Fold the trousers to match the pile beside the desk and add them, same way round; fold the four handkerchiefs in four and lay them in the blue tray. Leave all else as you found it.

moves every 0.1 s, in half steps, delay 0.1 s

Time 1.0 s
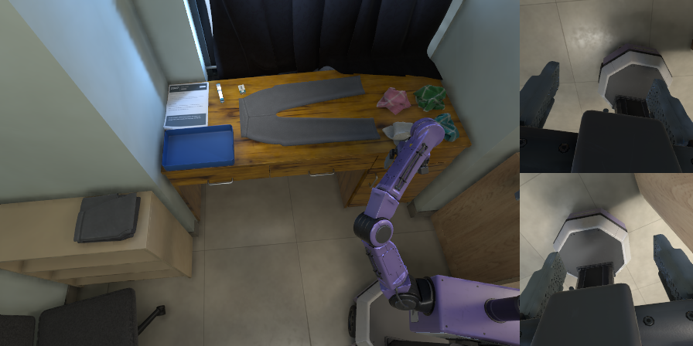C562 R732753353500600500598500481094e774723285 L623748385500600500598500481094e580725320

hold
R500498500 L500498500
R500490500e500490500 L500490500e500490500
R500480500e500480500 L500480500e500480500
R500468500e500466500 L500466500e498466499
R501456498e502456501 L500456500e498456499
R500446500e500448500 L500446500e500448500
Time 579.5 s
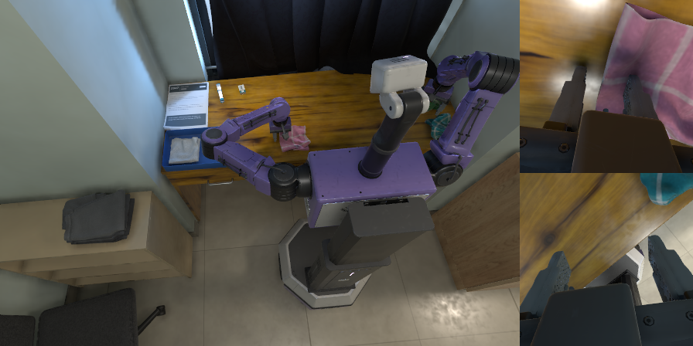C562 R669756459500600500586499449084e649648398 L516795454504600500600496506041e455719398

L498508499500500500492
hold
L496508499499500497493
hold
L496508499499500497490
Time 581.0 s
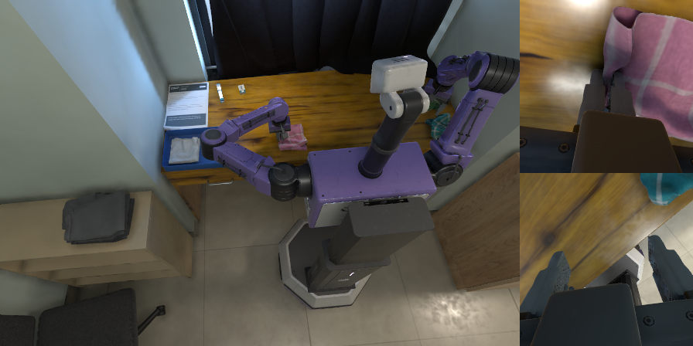C562 R669756460500600499586499449084e649648398 L516795454506600501600494506009e454719397

L494498498500500494500
L491494497499500489500
L487490496499500483500
L483486494500500481500
L470484488502498475500
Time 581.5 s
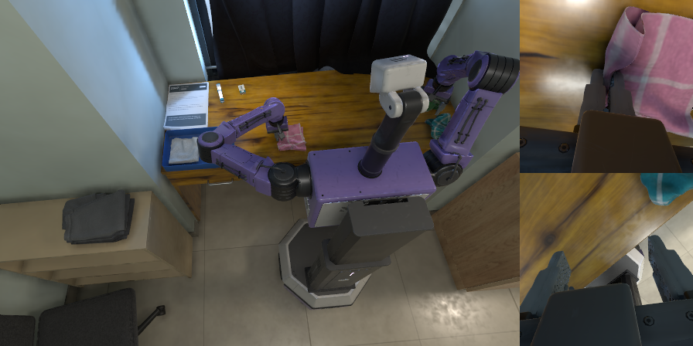C562 R669756460501600499586499449084e649648398 L514794453514599501599486506008e451719393

L451486482502496469500
L437486479504494463500
L432486477502494461500
L430486477502494461500
L430486477502494461500
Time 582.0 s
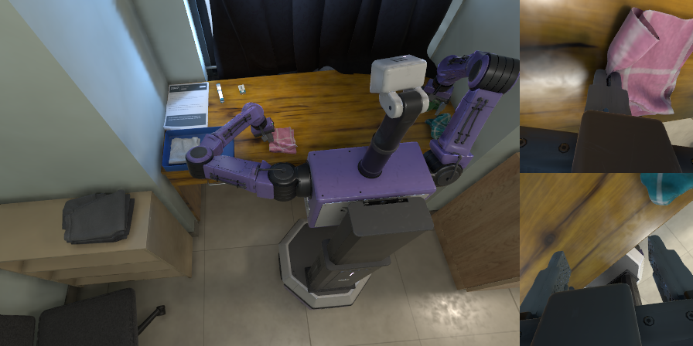C562 R669756460500600499586499449084e649648398 L502790449539592503592461509002e443717375

L429482480504498463500
L426478482504502463500
L422474482503504465500
L421472484503506465500
L427470486503504472500
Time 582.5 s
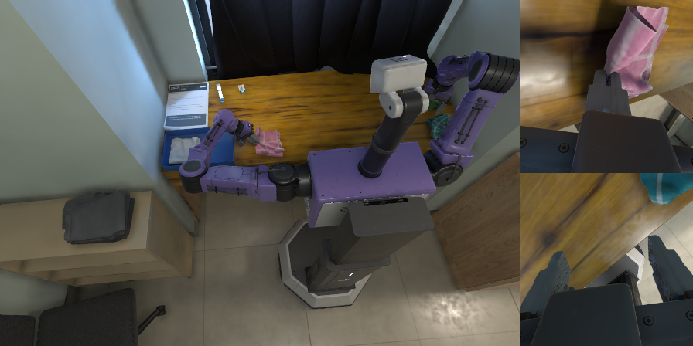C562 R669756460500600499586499449084e649648398 L487786445560580505579440508002e441716364

L431468492502502475500
L435468493503500480500
L438468496501500484500
L457478496502500488500
L477488499500500494500
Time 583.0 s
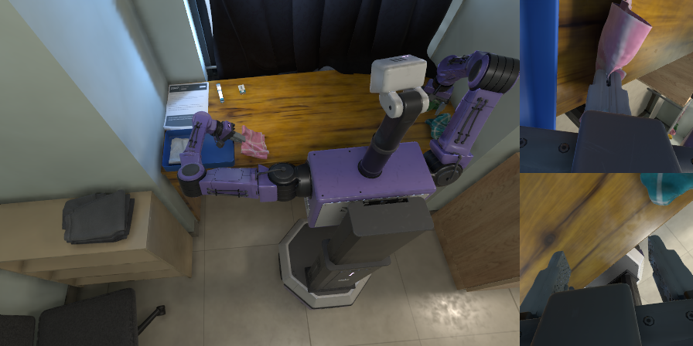C562 R669756460501600499586499449084e649648398 L473780443573568506568427506002e441715360

hold
hold
hold
L492490499501502498500
L481482500499502496500
L473474499
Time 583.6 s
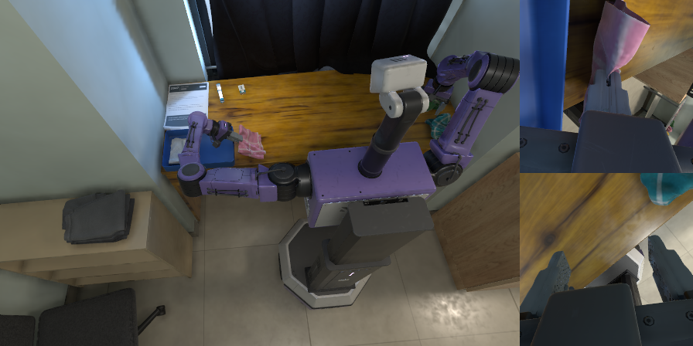C562 R669756460501600499586499449084e649648398 L470778443574567506566425505002e441715361

L467474498500500494500
L459480497
L449488496
L442496496
L438502496
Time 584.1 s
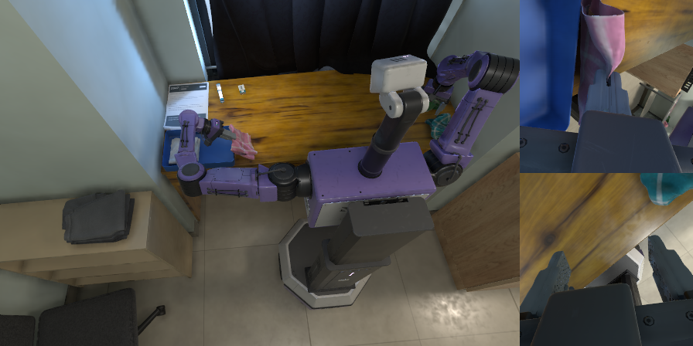C562 R669756460501600499586499449084e649648398 L462774442576564506564423505002e441715361

L438510496499500504500
L441518495499500508500
L442524496498500512500
L442528496500500513500
L442532496499500515500
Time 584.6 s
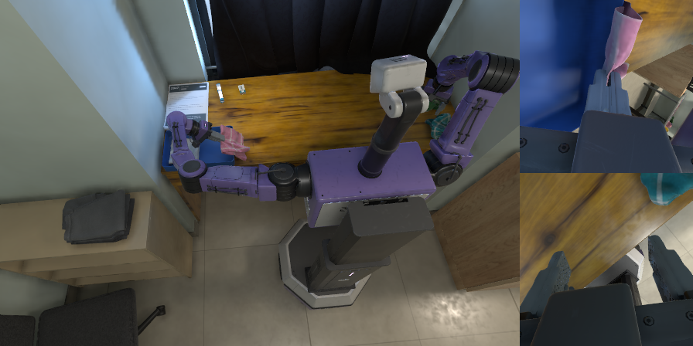C562 R669756460501600499586499449084e649648398 L450776441574567505567426505002e441715364

L442534496498500518500
L442536496497500520500e506514515
L442536496499500521500e502510513
L449536496499500521500e503510511
L454534498499500521500
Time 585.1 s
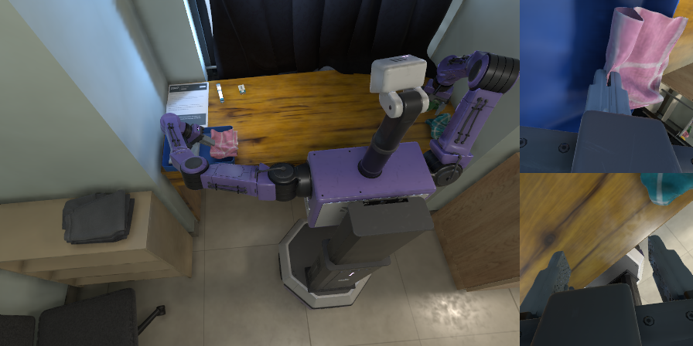C562 R669756460500600499586499449084e649648398 L437784440564577504576436506002e442717369

L459534497498500518500
L463532496498500518500
L475524498
hold
hold
